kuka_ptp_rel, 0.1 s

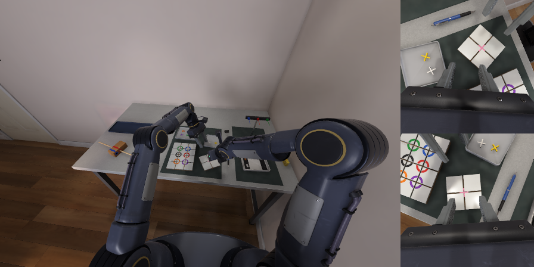R joints -28 32 -8 111 -42 17 32, 509 -48 898, 47 19 -86, 39 -92 0, 45. L joints -11 68 -2 39 11 87 71, 608 15 895, -25 -43 -87, -87 50 0, 45. Torso joints 462. Camera 56 4 1482, 73 4 -68, 5 -100 0

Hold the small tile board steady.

R: PTP_REL {A1 0.05, A2 -0.16, A3 0.13, A4 -0.01, A5 0.08, A6 0.18, A7 -0.10}
